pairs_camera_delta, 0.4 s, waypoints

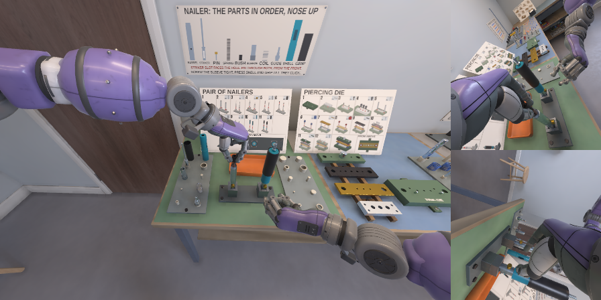R 146 146 449, -21 -36 91, -97 16 -17, 18, tips 15 24 124, 15 70 126, 6 44 74, -10 40 66. L 27 22 445, 5 74 68, -97 19 -14, 7, tips 15 -34 125, 24 -55 126, 6 -56 126, -10 -40 66. Base. Head 10 42. Camera 1294, 0 -74 -67

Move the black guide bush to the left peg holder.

R: grip=-1 thumb thumb_x=+0 thumb_y=+0 thumb_z=+0 index index_x=+0 index_y=+0 index_z=+0 middle middle_x=+0 middle_y=+0 middle_z=+0 ring ring_x=+0 ring_y=+0 ring_z=+0 | L: position x=+0 y=-3 z=-2 grip=-7 thumb thumb_x=+1 thumb_y=-9 thumb_z=-3 index index_x=+0 index_y=+2 index_z=-1 middle middle_x=-1 middle_y=+4 middle_z=-2 ring ring_x=+0 ring_y=+0 ring_z=-5
